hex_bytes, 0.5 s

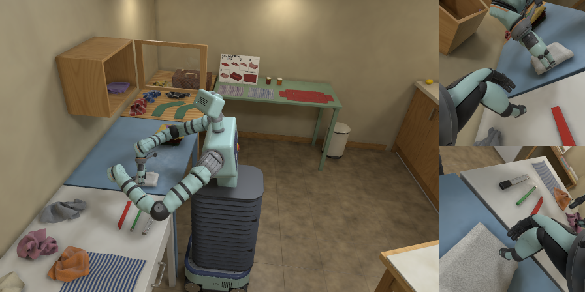R -390 1173 1439, 1 97 23, -4 23 -97, 29, tips 13 19 104, 17 60 105, 3 61 105. L -474 1087 1300, -4 99 14, 33 15 -93, 42, tips 13 -12 104, 17 -66 105, 4 -67 105. Base. Camera 1227, 3 54 84, 100 -5 0

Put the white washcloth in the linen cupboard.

7F68459308047F37E39948008008008008008008008037F38008008008008008007A7800800800800800800800800800800800800
